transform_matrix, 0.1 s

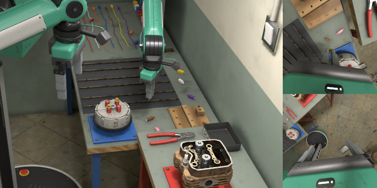R 394 -424 502, 0 0 -100, 0 -100 0, 110. L 516 122 128, 0 -1 -100, -22 -98 1, 9. Base. Camera 728 -1354 1138, -14 82 -56, 98 20 5
right matrix: 1.000 0.000 -0.002 0.394 0.000 -1.000 0.002 -0.424 -0.002 -0.002 -1.000 0.502; gripper: 0.110
left matrix: 0.975 -0.221 0.004 0.516 -0.221 -0.975 -0.008 0.122 0.005 0.007 -1.000 0.128; gripper: 0.009
base: 0.000 0.000 0.000

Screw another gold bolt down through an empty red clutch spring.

right matrix: 1.000 0.000 -0.001 0.394 0.000 -1.000 0.001 -0.424 -0.001 -0.001 -1.000 0.502
left matrix: 0.998 -0.064 -0.004 0.501 -0.065 -0.998 -0.009 0.109 -0.004 0.009 -1.000 0.137; gripper: 0.000
